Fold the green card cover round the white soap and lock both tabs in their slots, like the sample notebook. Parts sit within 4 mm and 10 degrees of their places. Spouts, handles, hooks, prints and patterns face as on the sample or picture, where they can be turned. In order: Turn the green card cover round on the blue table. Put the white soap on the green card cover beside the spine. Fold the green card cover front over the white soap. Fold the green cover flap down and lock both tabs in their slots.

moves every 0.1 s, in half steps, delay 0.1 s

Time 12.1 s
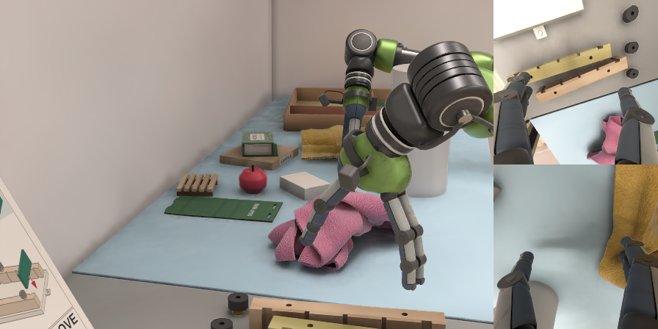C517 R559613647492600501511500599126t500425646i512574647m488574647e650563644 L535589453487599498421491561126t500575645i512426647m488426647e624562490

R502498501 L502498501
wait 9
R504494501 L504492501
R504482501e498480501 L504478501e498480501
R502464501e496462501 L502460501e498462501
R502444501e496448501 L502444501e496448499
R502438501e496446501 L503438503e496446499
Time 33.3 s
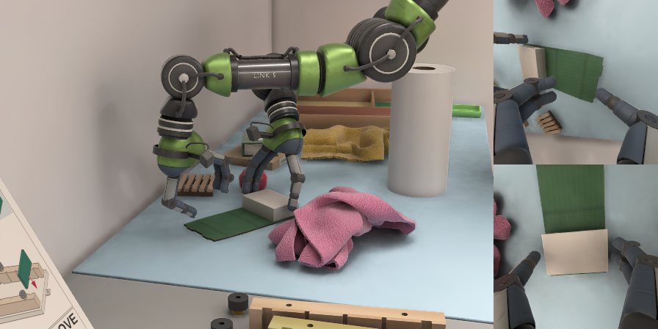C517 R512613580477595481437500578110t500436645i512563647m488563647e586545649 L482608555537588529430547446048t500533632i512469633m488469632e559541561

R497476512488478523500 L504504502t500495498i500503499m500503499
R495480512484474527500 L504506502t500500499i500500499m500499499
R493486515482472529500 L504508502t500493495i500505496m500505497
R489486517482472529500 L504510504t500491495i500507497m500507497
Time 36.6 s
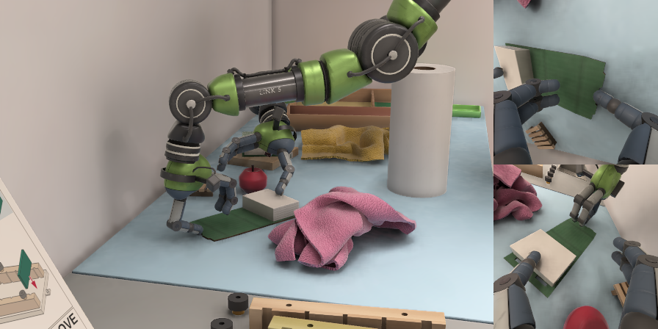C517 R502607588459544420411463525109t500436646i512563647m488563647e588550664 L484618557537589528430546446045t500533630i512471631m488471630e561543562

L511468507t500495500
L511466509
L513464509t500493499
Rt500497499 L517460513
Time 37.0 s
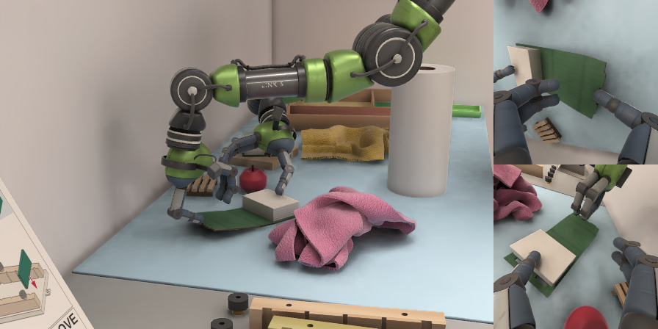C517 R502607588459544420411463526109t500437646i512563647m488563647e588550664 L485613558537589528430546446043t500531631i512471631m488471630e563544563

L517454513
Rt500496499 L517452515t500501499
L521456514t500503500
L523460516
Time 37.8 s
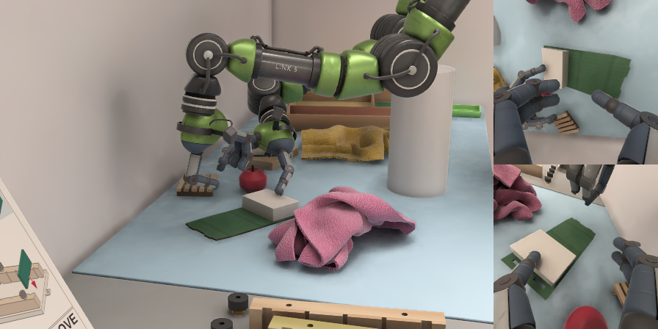C517 R502607588459543420411463526109t500437646i512563647m488563647e588550664 L493599563537589528430547446043t500530629i512471631m488471630e570550565

L477504482
Rt500495499 L453538465
L449570460
L459596467
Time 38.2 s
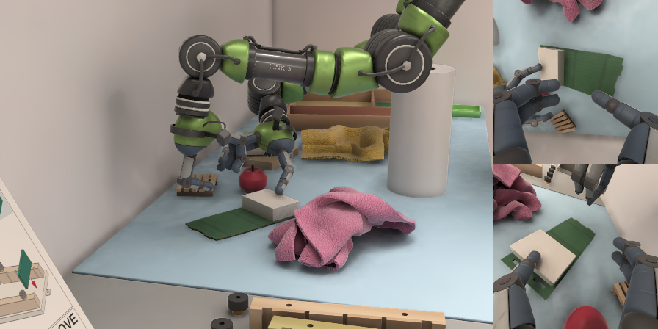C517 R502607588459543420411463526109t500436646i512563647m488563647e588550664 L487604559538588529430547446043t500530629i512471631m488471630e564545563

L474602480
Rt500495498 L489574491
hold
L500508500
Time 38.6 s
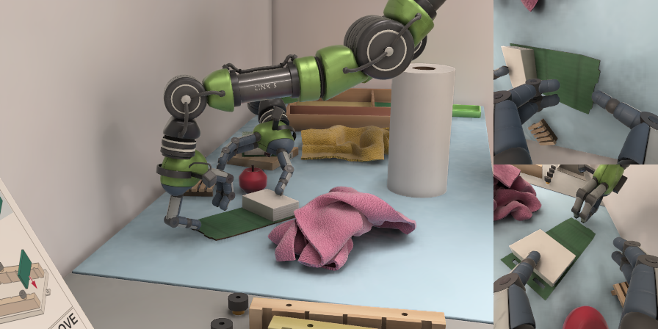C517 R502607588459543420411463526110t500436645i512563647m488563647e588550664 L483618556538588529430548446043t500530629i512471631m488471630e558540561

Rt500495499
hold
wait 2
L500500500
Rt500494499
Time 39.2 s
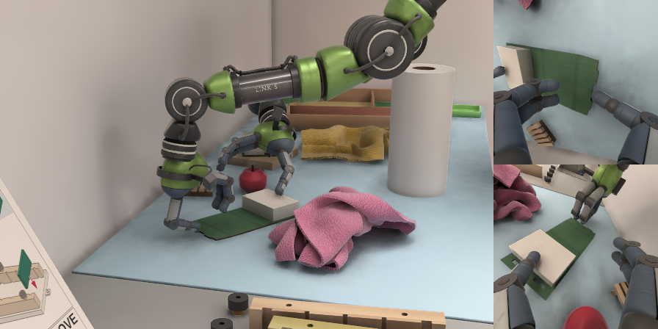C517 R502607588459543420411463526109t500436645i512563647m488563647e588550664 L483618556537588529430547446043t500530629i512471631m488471630e558540561

L500500500
hold
hold
L502506502
L504512502
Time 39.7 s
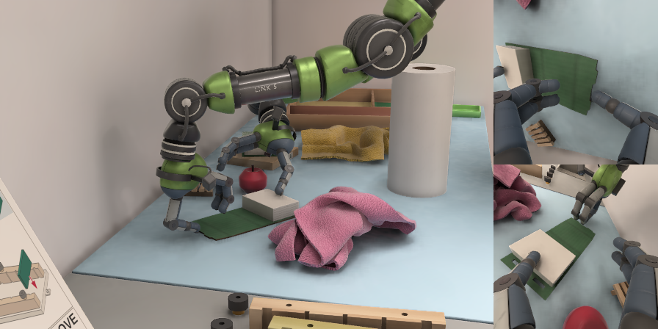C517 R502607588459543420411463526110t500436646i512563647m488563647e588550664 L483618556537588529430547446043t500530629i512471631m488471630e558540561

L506512504
L508506505
L511500507
L513498509
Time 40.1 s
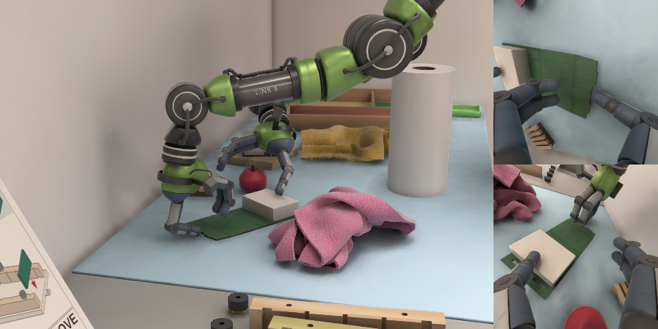C517 R502607588459543420411463526110t500436646i512563647m488563647e588550664 L483620556537588529430547446042t500530629i512471631m488471630e559541562

L511490507
L506482506
L506474504t500500501
L506470504
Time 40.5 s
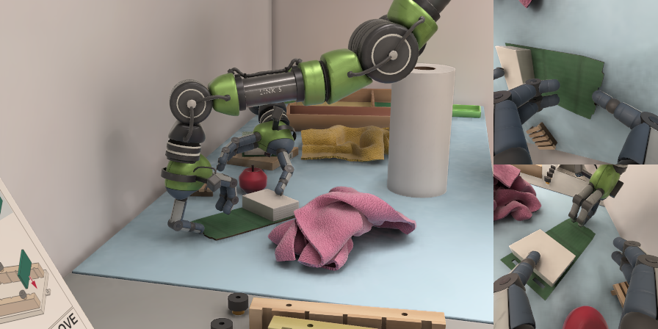C517 R502607588459543420411463526110t500436646i512563647m488563647e588550664 L485618557537588529430547446044t500532630i512471631m488471630e561543562

L508464505t500499500
L509462507
L513458509t500498499
L517456513t500497499
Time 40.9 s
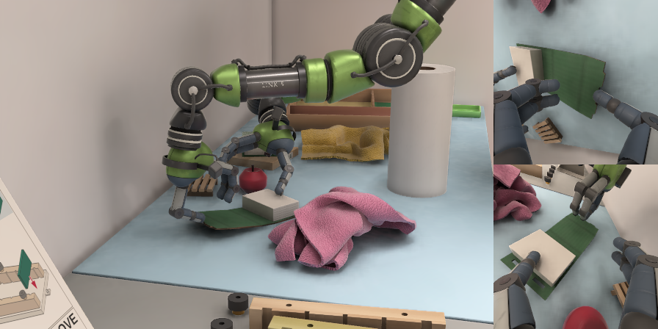C517 R502607588459543420411463526110t500436646i512563647m488563647e588550664 L486612558537589528430547446045t500533630i512471631m488471630e563545563

L519454515
L523458516t500496499
L525462518
L526466520t500496499
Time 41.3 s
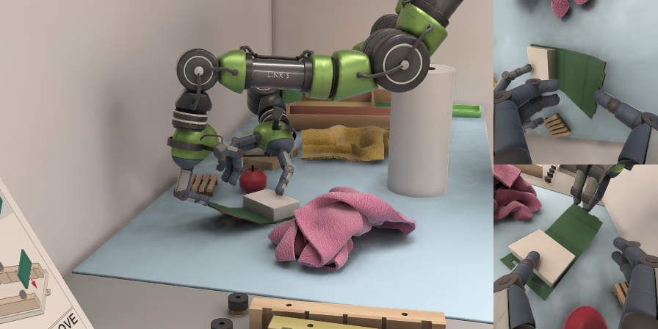C517 R502607588459543420411463526111t500435645i512563647m488563647e588550664 L489604560536589528430546446045t500532630i512471631m488471630e567548564

L528470524t500495499
Rt500496499 L526476520
L506488504
L479506484
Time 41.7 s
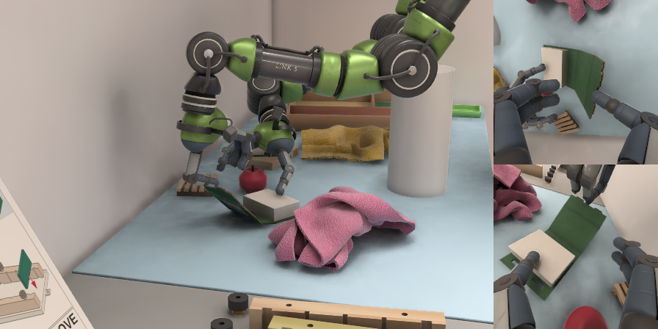C517 R502607588459543420411463526111t500435645i512563647m488563647e588550664 L493599563536589528430546446041t500529629i512471631m488471630e570550565

L455538467t500501500
Rt500496499 L447570460t500502501
L457596467t500503501
Rt500497499 L474602480
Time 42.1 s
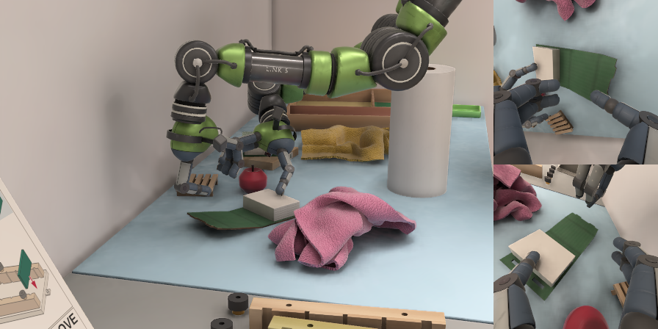C517 R502607588459543420411463526111t500435645i512563647m488563647e588550664 L485607558538588529430548446041t500529629i512471631m488471630e561543562

L489574491
L498536496
hold
hold
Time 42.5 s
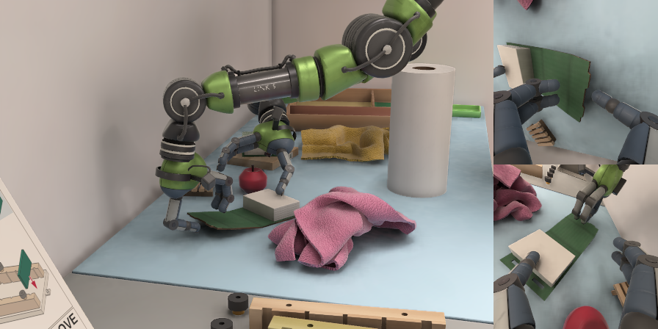C517 R502607588459543420411463526110t500435645i512563647m488563647e588550664 L483618556538588529430547446043t500531630i512471631m488471630e558540561

hold
Rt500497499 L521504516
L538502529
L545472535
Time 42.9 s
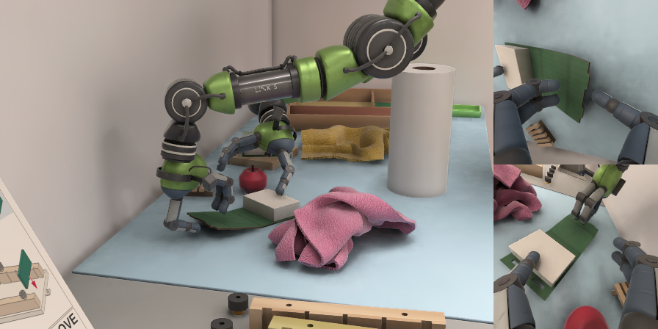C517 R502607588459543420411463526110t500435645i512563647m488563647e588550664 L485619557537588529430547446043t500531630i512471631m488471630e561543562

Rt500498500 L538432531
L541402533502500498500
L551396538504500496500
L566404549505500492500
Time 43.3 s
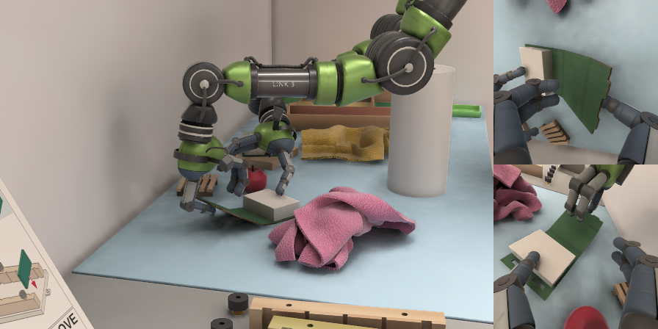C517 R503607588459543420411463526110t500436645i512563647m488563647e588550664 L492607563537588529430547446043t500531630i512471631m488471630e571550565

L577420558509500487500
L585442566511500483500t500499499
R504512502 L589464569513500483500
L589490569513502483500t500498499
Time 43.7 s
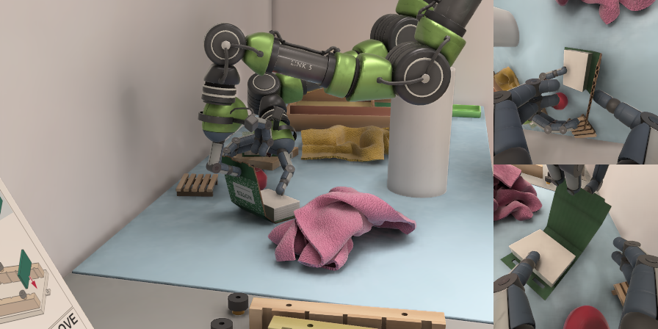C517 R503607588459543420411463526110t500436645i512563647m488563647e588550664 L506594573543584533433554448044t500532630i512471631m488471630e580555568

L585512566511502487500
R504512502 L574530557
R504512502 L562538545504500496500
Rt500498500 L538528529t500499500
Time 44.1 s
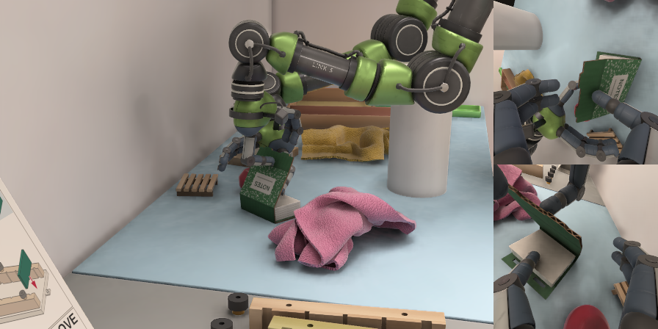C517 R503607589459543420411463526110t500436645i512563647m488563647e588550664 L520596585548580537437561452043t500530629i512471631m488471630e590559571

hold
L504504504
hold
hold
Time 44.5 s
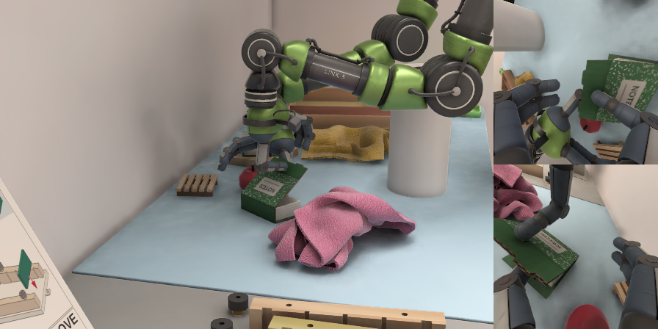C517 R503607589459543420411463526110t500436646i512563647m488563647e588550664 L524599587549579538437561452042t500530629i512471631m488471630e592560571

Lt500500501
Lt500501501
hold
hold
hold
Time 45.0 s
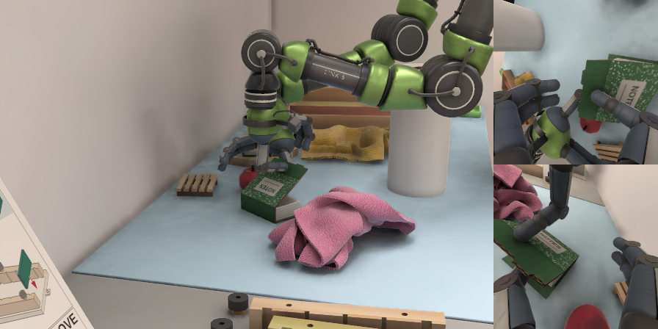C517 R503607589459543420411463526110t500436646i512563647m488563647e588550664 L524599587549579538437561452042t500530629i512471631m488471630e592560571

R504502502 L502502500t500502501
R510492505 L502504500
R527490518 L504504502500504500500
R547488535 L508506503500508500500
R558490554t500501500 L510508505500510500500
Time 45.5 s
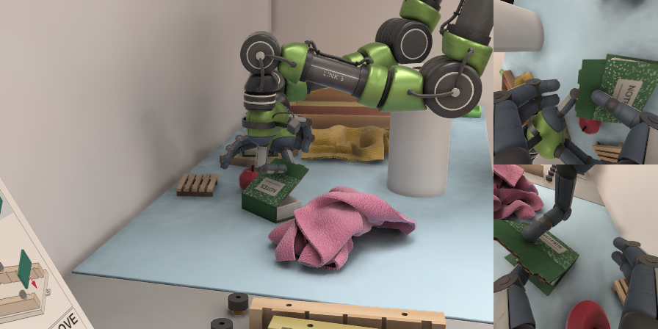C517 R506606591458544421411462525112t500434645i512563647m488563647e595554666 L523600587550579537436562454043t500530630i512471631m488471630e593560571

R559488564t500502500 L513514507500510500500
R540490553 L515526509500510500500t500501500
R519490535 L515538509500512500500
R503492514 L515544507500512500500
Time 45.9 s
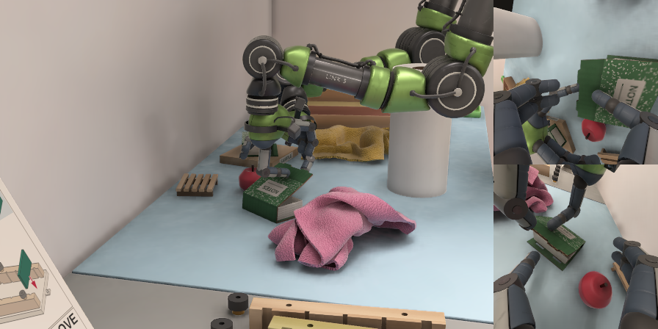C517 R514604601458544421412461526110t500436645i512563647m488563647e604559671 L526604588552579533434562458043t500531630i512471631m488471630e594560572

R496494502 L508542503500512500500t500501500
R487496493 L506530502
R483498485 L504516502500506502500
R479504482 L504506502500506502500
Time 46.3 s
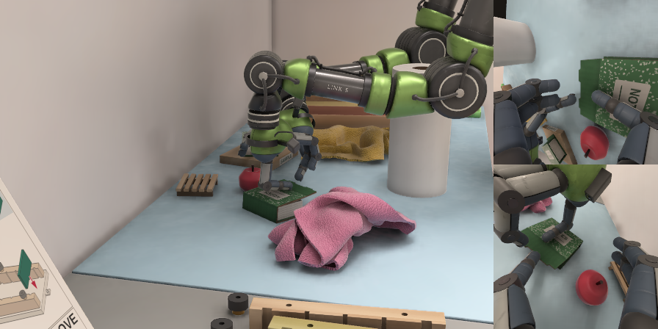C517 R512604600458544421412461525110t500436645i512563647m488563647e603558671 L527609589554579530431562462043t500530629i512471631m488471630e595561572

R478508480 L502500500
R487514485 L498494494498504502500
R497520492 L489488487496502504500
R506518500 L470486476495500508500
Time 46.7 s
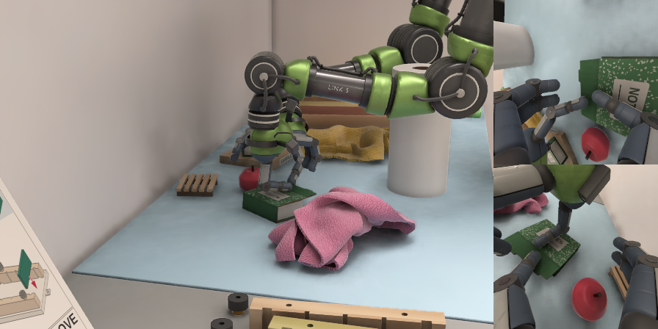C517 R509606597458544421412461525110t500436645i512563647m488563647e598556669 L526609587553580528429560463043t500531630i512471631m488471630e595561572

R508514501 L451488468493500515500
R508512501 L435496459490500521500t500499500
R506512502t500498500 L428508455488500523500
R506512500 L437520461486500525500
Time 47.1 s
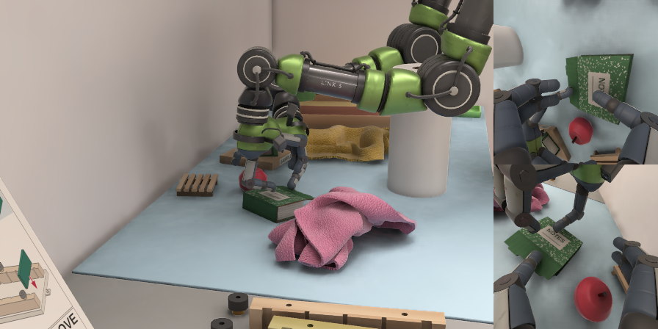C517 R510607597458543420411461526107t500439646i512563647m488563647e598556669 L515608581545586524423551460043t500531630i512471631m488471630e590559571

R506514500t500496499 L452530472486500525500
R506516500t500495499 L477534490490500521500
R506518500t500494499 L498532502493500515500
R502520498t500494499 L511522509
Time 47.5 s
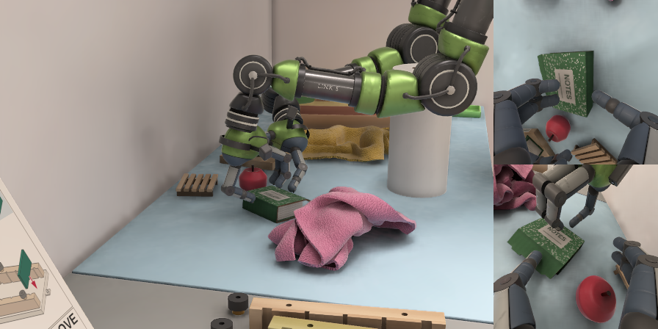C517 R510609597458544420411462526109t500437646i512563647m488563647e598556669 L509614577534593518418538457043t500531630i512471631m488471630e591560571

R498522494 L513510511498500504500
R491520493 L511502509
R489518491 L511502507
R489514491
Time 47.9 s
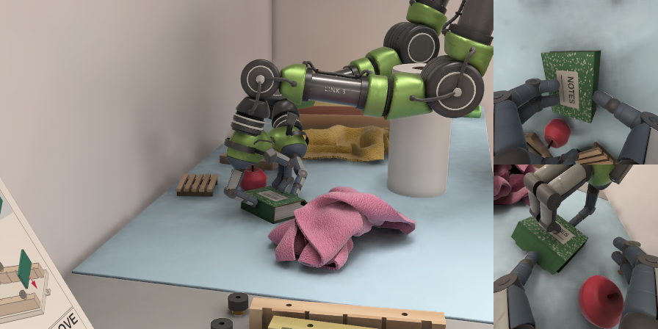C517 R509613596459544420411462525113t500433645i512563647m488563647e595554668 L510615579531593517417536457044t500532630i512471631m488471630e594560572

R491508493t500501500
R496498496t500502500
R500492498t500503501 Lt500498500
R500488498t500504501
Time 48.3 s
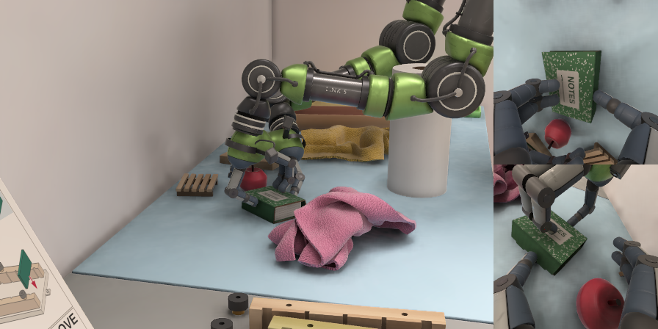C517 R508613595459544420411462525114t500432644i512563647m488563647e594554667 L510616579531593517417536457044t500532630i512471631m488471630e594560572

R500486498t500505501
R500484498t500506502
R500486500t500507502 Lt500497500
R498492500t500507502 L508504503498500502500
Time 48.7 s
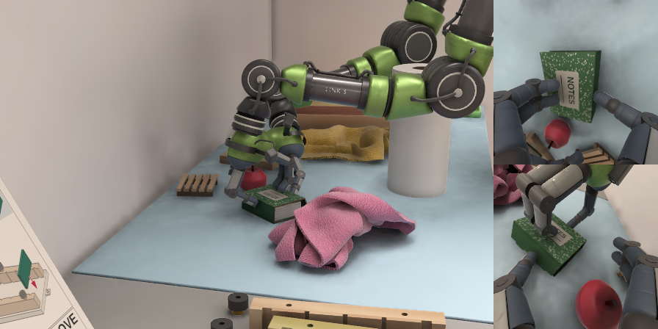C517 R508611595459545421411461524114t500432644i512563647m488563647e595554667 L510616579531593517417536457044t500532630i512471631m488471630e594560572

R498498498t500508502 L508506503496500506500
R498504498t500508502 L508508503497500508500
R498508498t500509502 L508510505496500506500
Rt500509502 Lt500497499
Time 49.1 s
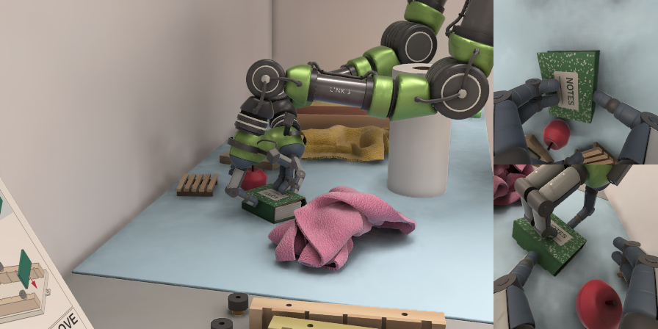C517 R508612595459545420411461524112t500434645i512563647m488563647e595554667 L510616579527595515416531456043t500531629i512471631m488471630e597561572

L508506503498502500500
Rt500508502 Lt500497500
Rt500509503
hold
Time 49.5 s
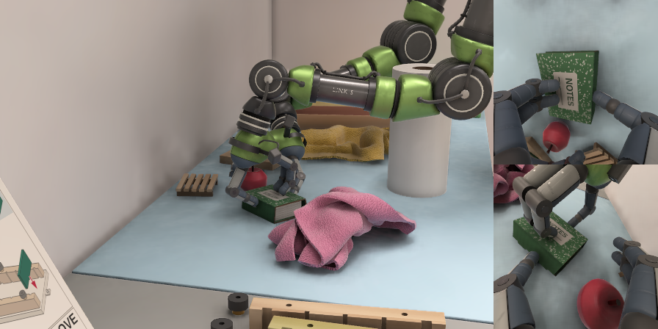C517 R508613595459545420411462524111t500435646i512563647m488563647e594554667 L510616579526596513415529456043t500530629i512471631m488471630e597561572

hold
R494498496 Lt500498501
R490498495t500509502 L508506505500500500500
R487498493 L511506507
R485498491 L513508507
R485496489 L513508507
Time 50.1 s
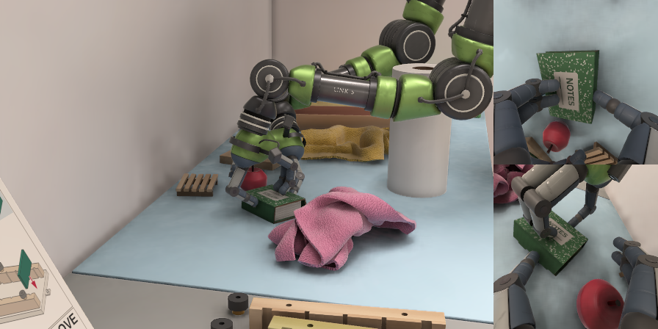C517 R508613595460545420410462524111t500434645i512563647m488563647e593553667 L511616579525596513415528456044t500532630i512471631m488471630e598561572

R485496489t500511502 L513510507500500500500t500496500
R489498493 L510512505498500502500t500495500
R496498496t500513502 L510514503498500504500t500494500
R498500498t500514503 L510514503t500493500
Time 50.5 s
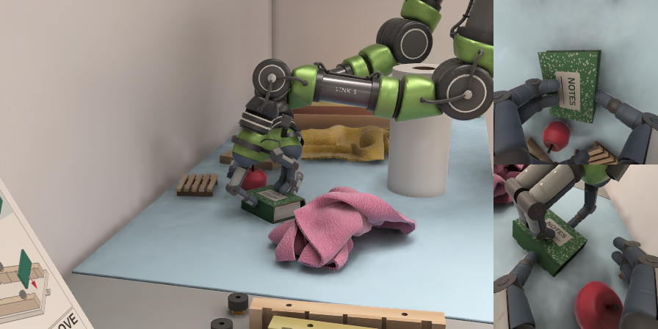C517 R507613594461545420410463523113t500433645i512563647m488563647e592553666 L510616579523597512414526455045t500533630i512471631m488471630e599562572

hold
Rt500513503
R492496497 Lt500494500
hold
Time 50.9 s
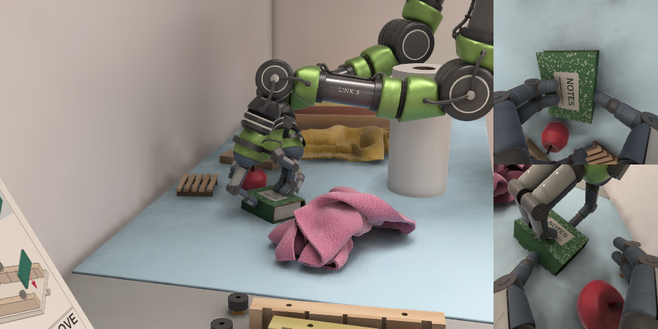C517 R508613594460545420410462524111t500435645i512563647m488563647e593553667 L510617579521597512414524455044t500531630i512470630m488471630e600562572

Rt500513503 Lt500496500i500499500m500497500
R496494500 L508508503503500490500i500498500
R500492504 L504502500507500485500t500497500
R504492506 L502498498509502481500
R507494508 L502494498509502483500t500498500
R506500506 Lt500499500
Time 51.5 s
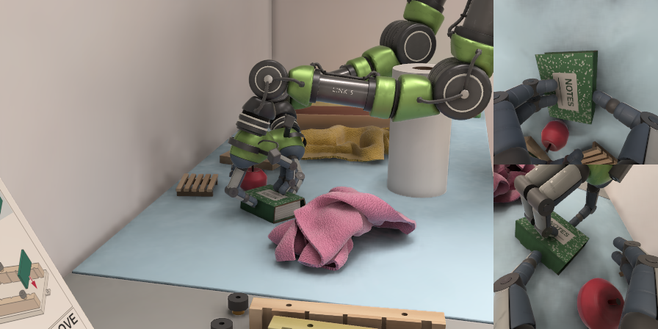C517 R509613595459545420411462524104t500441647i512563647m488563647e595554668 L510616578528595515416532456045t500530629i512468630m488468630e595561572

R502506502t500504501 L506496502504500494500t500498500
R496506496t500501500 L510498503502500496500t500499500i500502500m500502500
R489502493t500499500 L510498505
R489496493t500498500 L511500507i500502500
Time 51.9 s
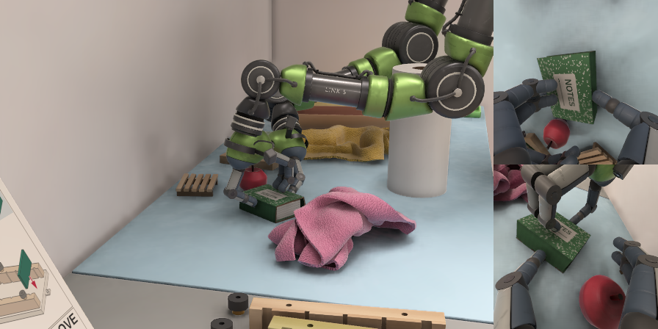C517 R509614596459544420411461525102t500443647i512563647m488563647e595554667 L510616578531594517417535457046t500532630i512469630m488469630e594560572

R494492494t500498500
R498488494t500498500 Lt500496499
R500486496t500499499
R500484498t500500499 Lt500496499
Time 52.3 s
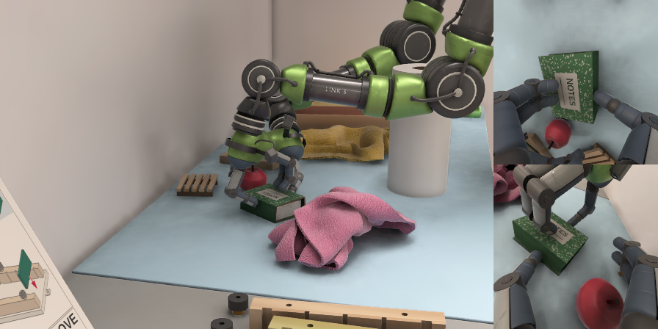C517 R508613595459545420411461524109t500437646i512563647m488563647e594554667 L510616579532593517417536457045t500532630i512470630m488470630e594560572

R500486500 L506500504500500500500
R500492500 L506502504498500502500
R498500500t500503501 L506504504496500506500
R498506498 L506506504497500508500
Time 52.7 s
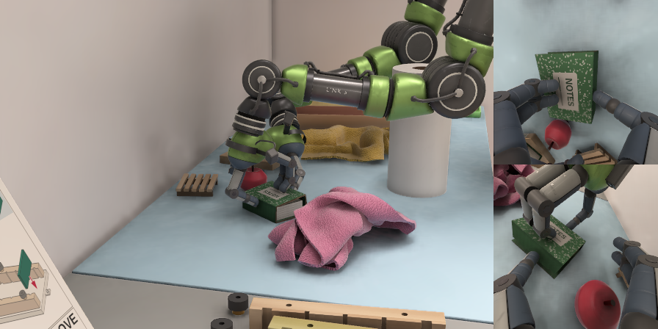C517 R508611595459544421411461525111t500435645i512563647m488563647e595554667 L511616579531594516417535457044t500531629i512470630m488470630e595561572

R498508498 L506508504497500508500t500496500
R500506500t500504502
L506504502498500502500t500497500
Rt500505502 Lt500498500
